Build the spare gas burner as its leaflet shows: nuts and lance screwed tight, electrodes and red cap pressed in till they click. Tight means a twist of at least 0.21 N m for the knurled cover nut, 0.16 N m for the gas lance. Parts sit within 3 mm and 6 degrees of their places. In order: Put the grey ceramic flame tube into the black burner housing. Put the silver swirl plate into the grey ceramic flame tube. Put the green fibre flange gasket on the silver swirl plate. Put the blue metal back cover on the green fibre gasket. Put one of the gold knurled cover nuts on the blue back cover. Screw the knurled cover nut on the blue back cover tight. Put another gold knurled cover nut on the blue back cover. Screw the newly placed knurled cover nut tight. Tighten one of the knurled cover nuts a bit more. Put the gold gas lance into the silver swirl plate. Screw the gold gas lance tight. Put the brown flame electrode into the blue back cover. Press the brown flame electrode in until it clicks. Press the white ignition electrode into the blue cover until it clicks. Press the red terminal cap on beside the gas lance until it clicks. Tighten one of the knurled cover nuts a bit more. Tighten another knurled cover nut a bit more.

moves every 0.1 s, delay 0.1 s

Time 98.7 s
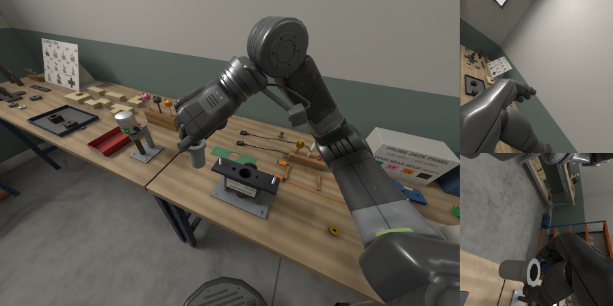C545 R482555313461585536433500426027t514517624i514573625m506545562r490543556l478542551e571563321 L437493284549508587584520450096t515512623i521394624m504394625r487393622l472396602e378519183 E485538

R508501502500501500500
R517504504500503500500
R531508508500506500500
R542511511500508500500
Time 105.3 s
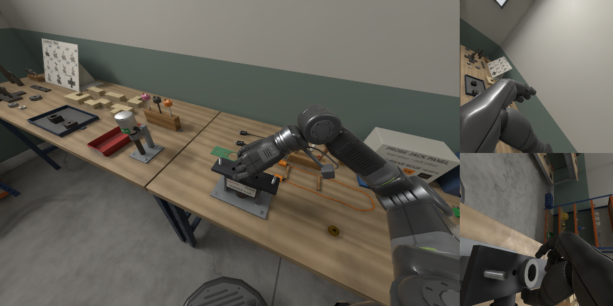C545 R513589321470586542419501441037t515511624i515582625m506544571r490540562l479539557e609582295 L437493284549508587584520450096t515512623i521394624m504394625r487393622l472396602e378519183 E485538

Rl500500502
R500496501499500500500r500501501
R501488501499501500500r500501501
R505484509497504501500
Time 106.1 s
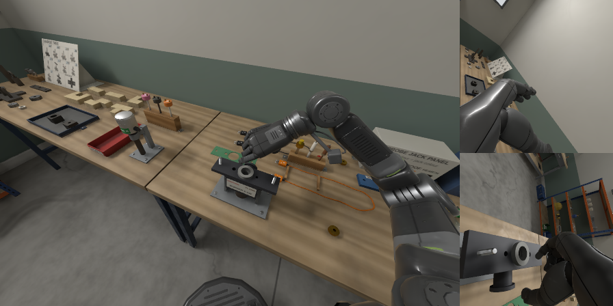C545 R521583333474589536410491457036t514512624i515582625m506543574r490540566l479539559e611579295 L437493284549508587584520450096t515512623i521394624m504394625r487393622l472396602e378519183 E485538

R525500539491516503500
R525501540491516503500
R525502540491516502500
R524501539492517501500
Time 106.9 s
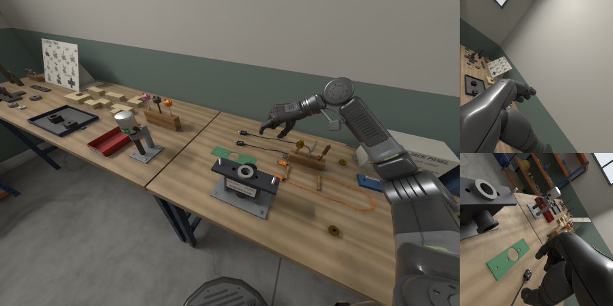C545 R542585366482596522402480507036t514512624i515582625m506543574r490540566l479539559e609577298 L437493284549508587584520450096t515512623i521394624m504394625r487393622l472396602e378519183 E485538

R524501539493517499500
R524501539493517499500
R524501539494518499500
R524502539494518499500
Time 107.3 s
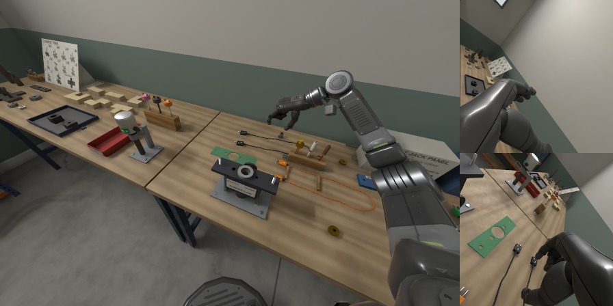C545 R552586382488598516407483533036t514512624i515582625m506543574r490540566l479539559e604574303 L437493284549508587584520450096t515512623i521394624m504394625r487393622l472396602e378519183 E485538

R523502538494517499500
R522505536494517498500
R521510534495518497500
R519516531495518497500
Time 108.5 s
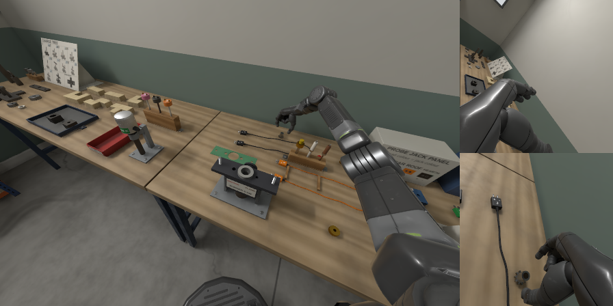C545 R569610407499600500441499581036t514512624i515582625m506543574r490540566l479539559e590571313 L437493284549508587584520450096t515512623i521394624m504394625r487393622l472396602e378519183 E485538

hold
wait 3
R499498499
hold
hold
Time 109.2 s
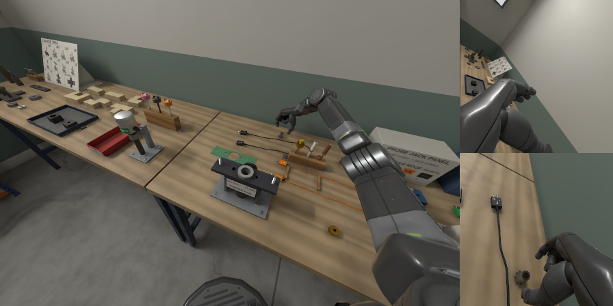C545 R568609407499600501441499581036t514512624i515582625m506543574r490540566l479539559e590571313 L437493284549508587584520450096t515512623i521394624m504394625r487393622l472396602e378519183 E485538

hold
Rt501499500i501502501m500500501
Rt500494501i502508502m499501512
Rt500486501i505516501m499511532
Rt500480499i505517499m499539546
Rt501482498i506515498m501559538
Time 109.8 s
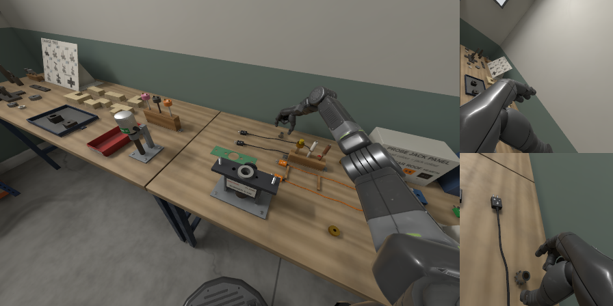C545 R568609407499600500441499581053t514502626i518594627m505547596r490540566l479539559e590572313 L437493284549508587584520450096t515512623i521394624m504394625r487393622l472396602e378519183 E485538

Ri505509498m501546519
Rt500495499m501530503
hold
hold
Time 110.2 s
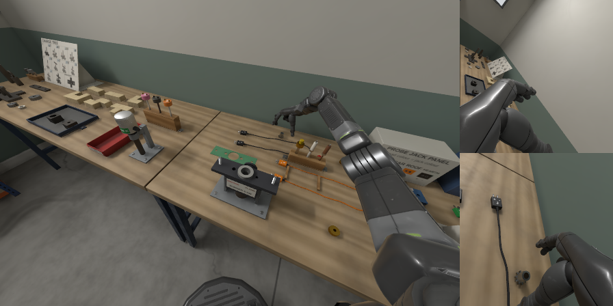C545 R568609407499600500441499581096t515488623i524606624m506600626r490540566l479539559e590572313 L437493284549508587584520450096t515512623i521394624m504394625r487393622l472396602e378519183 E485538

R500505499499500499500t500506502i500498501m500497500
R501511498t500512501i500493501m500490500
R501515498t500515501i500489501m500488500
R501513499t500511500i500487500m500488500
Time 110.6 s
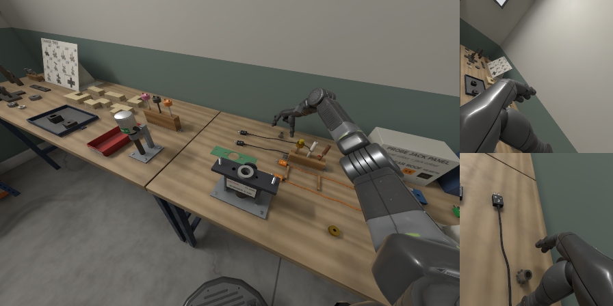C545 R569612407500600499441500581094t515493624i524603625m506601625r490540566l479539559e589572313 L437493284549508587584520450096t515512623i521394624m504394625r487393622l472396602e378519183 E485538

R500508499t500510500i500489500m500488500
Rt500512500i500489500m500488500
Rt500513500i500488500m500488500
Rt500504500i500496500m500495500
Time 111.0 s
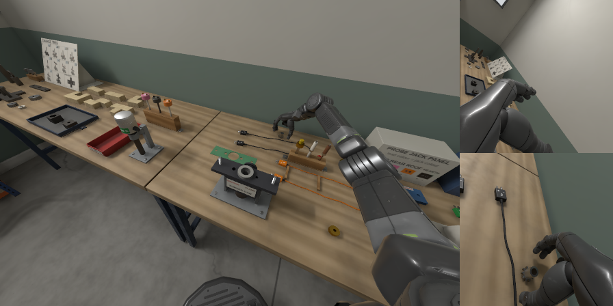C545 R569616406500600499441500581060t515510625i524586626m506584625r490540566l479539559e589574312 L437493284549508587584520450096t515512623i521394624m504394625r487393622l472396602e378519183 E485538

Rt500503500i500495500m500495500
Rt500502500i500495500m500495500
Ri500495500
Rt500504500i500495500m500495500
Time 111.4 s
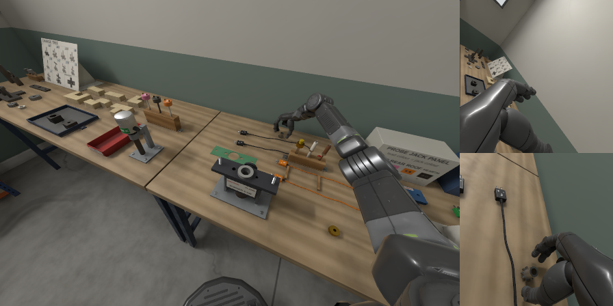C545 R569616406500600500441500581047t515516625i524578626m506577625r490540566l479539559e589574312 L437493284549508587584520450096t515512623i521394624m504394625r487393622l472396602e378519183 E485538

Rt500504500i500495500m500495500
Rt500504500i500494500m500495500
Rt500505500i500494500m500495500
Rt500505500i500494500m500495500
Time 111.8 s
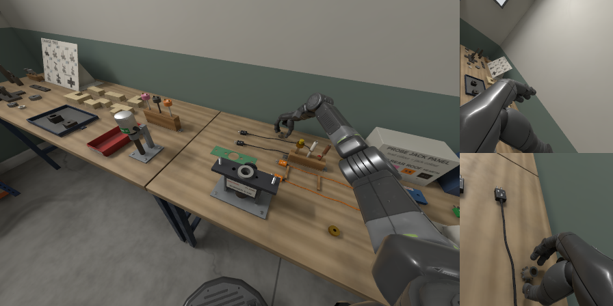C545 R569616406500600500441500581038t515519625i524573626m506571625r490540566l479539559e589574312 L437493284549508587584520450096t515512623i521394624m504394625r487393622l472396602e378519183 E485538

Rt500505500i500494500m500495500
Rt500505500i500494500m500495500
Rt500505500i500494500m500495500
Rt500506500i500494500m500495500
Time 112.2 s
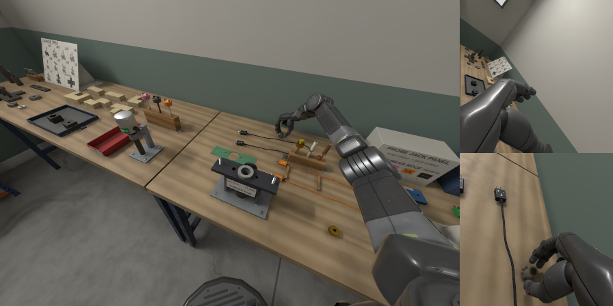C545 R569616406500600500441500581024t515526625i524565626m506565625r490540566l479539559e589574312 L437493284549508587584520450096t515512623i521394624m504394625r487393622l472396602e378519183 E485538

Rt500506500i500494500m500495500
Rt500505500i500494500m500495500
Rt500506500i500494500m500495500
Rt500501500i500499500m500495500
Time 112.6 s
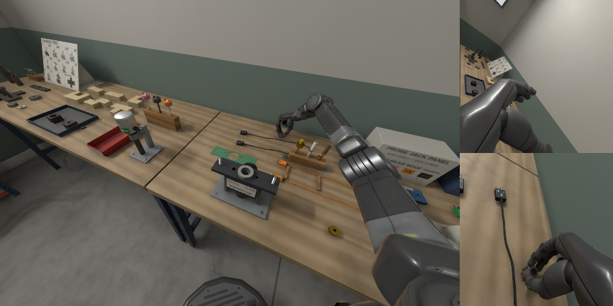C545 R569616406500600500441500581014t515531625i524559626m506559625r490540566l479539559e589574312 L437493284549508587584520450096t515512623i521394624m504394625r487393622l472396602e378519183 E485538

Rt500505499i499497499m500499499
Rt501510497i499495498m500497498r500500499l500500499
Rt501514496i499493498r500500497l501500497
Rt501512496m500496498
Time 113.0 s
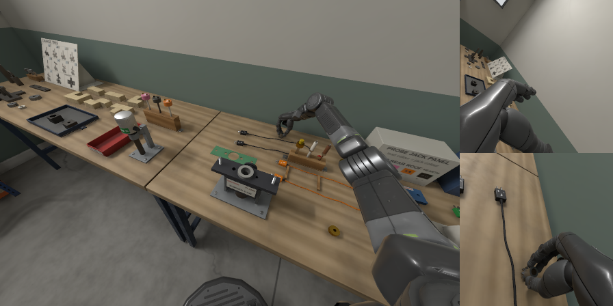C545 R569616406500600500441500581011t515532625i524557626m506558625r490540566l479539559e589574312 L437493284549508587584520450096t515512623i521394624m504394625r487393622l472396602e378519183 E485538

Rt501512497i498493498m500494498r500500497
Rr500500497l501501497
Ri498493497m500493497
Rt501513496m500494497r500500497
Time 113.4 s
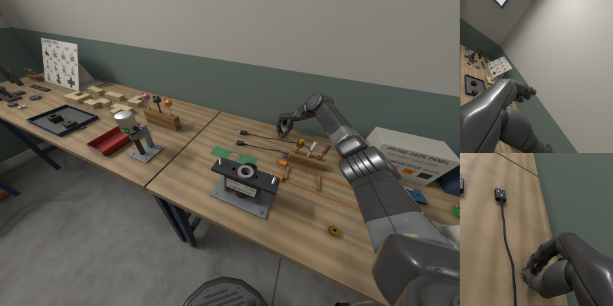C545 R569616406500600500441500581010t515533625i524557626m506558626r490540561l479539555e589574312 L437493284549508587584520450096t515512623i521394624m504394625r487393622l472396602e378519183 E485538

R500498500r500500497l500500498
R500491500t502514496l500500498
R498483498r500501498
R489475489500501500500i498493498m500493497l500501499
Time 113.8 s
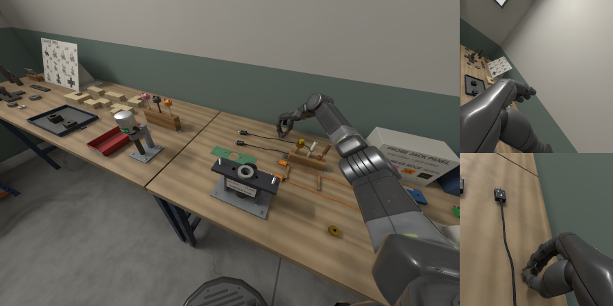C545 R569615406500600499441501581009t515533625i524556626m506558625r491540559l479540553e589574312 L437493284549508587584520450096t515512623i521394624m504394625r487393622l472396602e378519183 E485538

R478472478500502500500t502514496r499501499l500501499
R469475469500502500500t502515495i498492497r499501499
R464482464500502500500t502516495i498491497l500501499
R461489463500502500500r500501499
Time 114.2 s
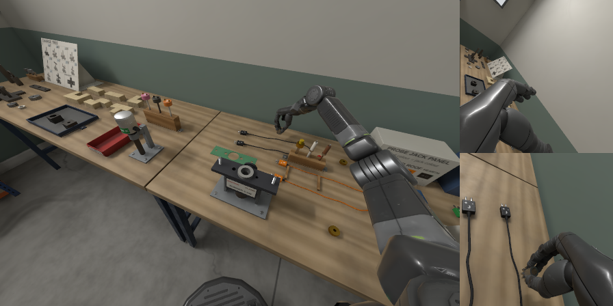C545 R561605399500600500443500582010t515533625i524557626m507558625r490541557l479541552e596574308 L437492284549508587584520450096t515512623i521394624m504394625r487393622l472396602e378519183 E485538

R460493462499502500500m499492496r500501499l500501499e513502490
R460494462499502500500
R460494462499503500500
R460496462500503501500
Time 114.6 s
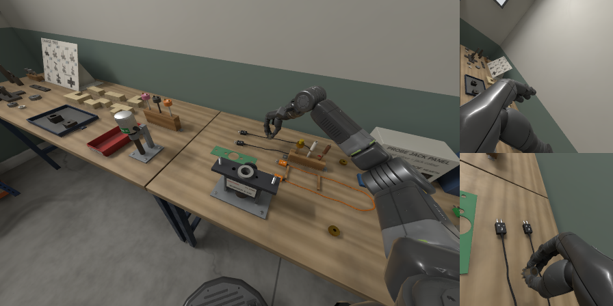C545 R543601381501600500446501584009t515533625i524556626m506557625r490542556l478542551e602576304 L437492284549508587584520450096t515512623i521394624m504394625r487393622l472396602e378519183 E485538

R462498464500502501500
R465505466499502500500
R469511471499502500500
R479516481
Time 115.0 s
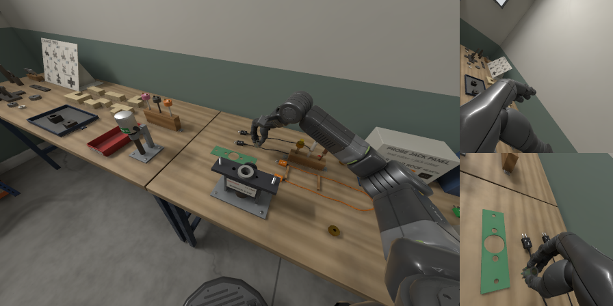C545 R528602367501600500449501586009t515533625i524556626m506557625r490542556l478542551e600579304 L437492284549508587584520450096t515512623i521394624m504394625r487393622l472396602e378519183 E485538

R491515492
R498510497
hold
R500499500
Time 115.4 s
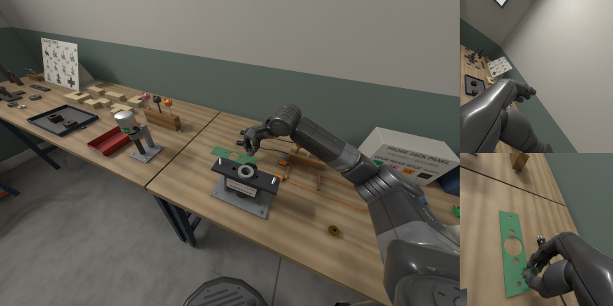C545 R524607363501600499450501587009t515533625i524556626m506557625r490542556l478542551e600582303 L437492284549508587584520450096t515512623i521394624m504394625r487393622l472396602e378519183 E485538

hold
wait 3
R501500501
hold
hold
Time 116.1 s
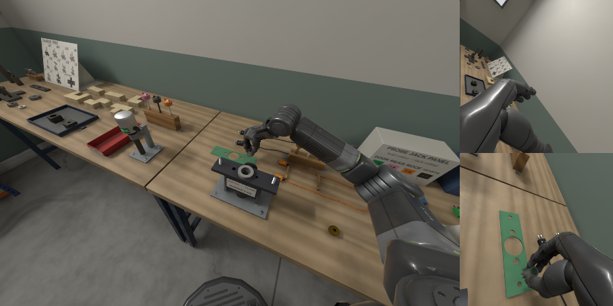C545 R524607363500600499450501587009t515533625i524556626m506557625r490542556l478542551e600582303 L437492284549508587584520450096t515512623i521394624m504394625r487393622l472396602e378519183 E485538

hold
R500496499 L500497499
R500490499e498496498 L501491498e503489493
R500481500501500500500e495490495 L501482497e506478489
R500474500e494485494 L501475496501500500500e507470487
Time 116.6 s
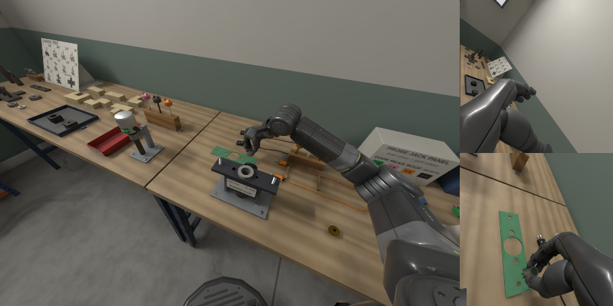C544 R524607364500600499450501586009t515533625i524556626m506557625r490542556l478542551e599582303 L437492285550508586584520450096t515512623i521394624m504394625r487393622l472396602e379517182 E485538

R501471499e493482495 L500472498e508468489
R500472499500500500500e494481496 L500472500e508468490
R500476500e495482496 L500476501e506471493
R500479501e495482496 L500478501e504473495
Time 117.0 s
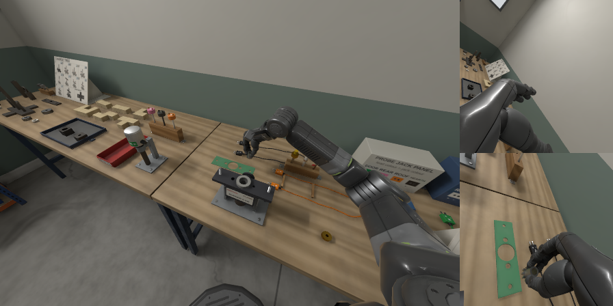C542 R522606369500600500450500586009t515533625i524556626m506557625r490542556l478542551e595586307 L435492289549507587584520450096t515512623i521394624m504394625r487393622l472396602e380517183 E485538

R500478501e495481497 L500478502e504473496
R500479500e496482497 L500479502e504474496
R500482500e495485497 L499481501e503476497
R500483500e495486496 L499482501e501477497
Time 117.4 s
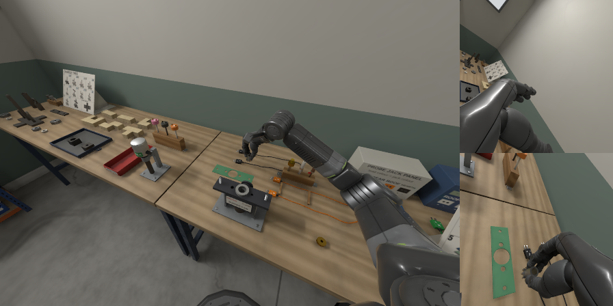C541 R521608373500600500450500586009t515533625i524556626m506557625r490542556l478542551e593588310 L434493293549508587584520450096t515512623i521394624m504394625r487393622l472396602e381516185 E485538

R500488501e495488495 L500488502499500500500e500479499
R500495501499500500500e496495497 L500495502e500488500
Re497501499
hold
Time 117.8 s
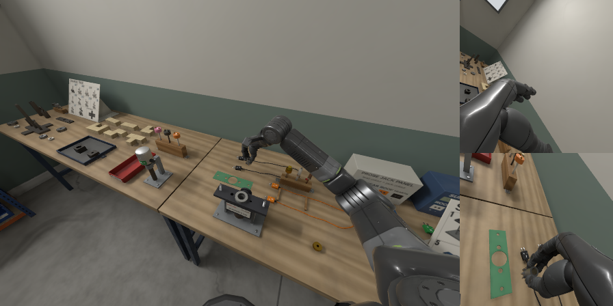C539 R520611375500600500450500586009t515533625i524556626m506557625r490542556l478542551e590592310 L434496296549508587584520450096t515512623i521394624m504394625r487393622l472396602e381516186 E485538

hold
hold
B500500499
B500500490
R500499500 B500500475
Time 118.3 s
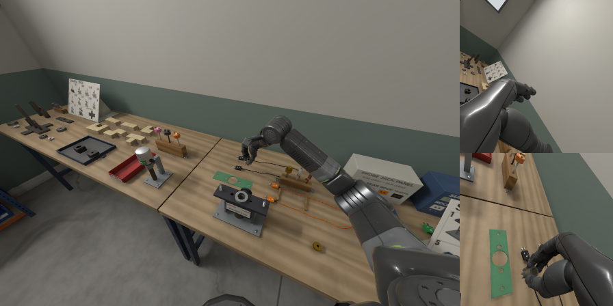C540 R520611375500600499450501586009t515533625i524556626m506557625r490542556l478542551e590592310 L434496296549508587584519450096t515512623i521394624m504394625r487393622l472396602e381516186 E485538

B500500457
B501500444
B501501434
B501501433
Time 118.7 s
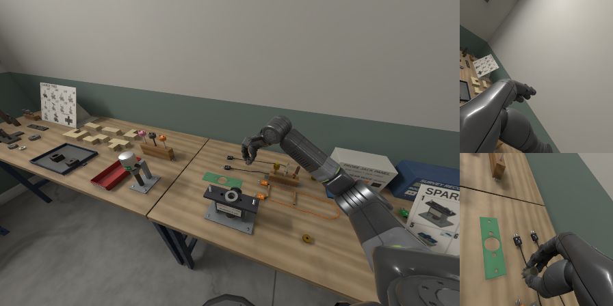C539 R520611375500600499450501586009t515533625i524556626m506557625r490542556l478542551e592592308 L434496296549508587584519450096t515512623i521394624m504394625r487393622l472396602e380516189 E485538

B500500436
B500500448
B500500462
B500500480
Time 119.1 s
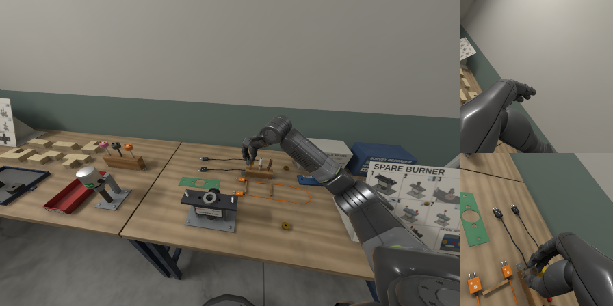C540 R520611375500600499450501586009t515533625i524556626m506557625r490542556l478542551e590592310 L434496296549508587584519450096t515512623i521394624m504394625r487393622l472396602e381516186 E485538

hold
hold
hold
hold
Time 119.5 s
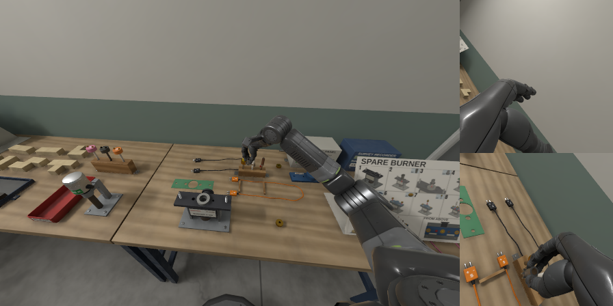C540 R520611375500600499450501586009t515533625i524556626m506557625r490542556l478542551e590592310 L434496296549508587584519450096t515512623i521394624m504394625r487393622l472396602e381516186 E485538

hold
R494498494
R487497487500501500500
R475495476500502500500
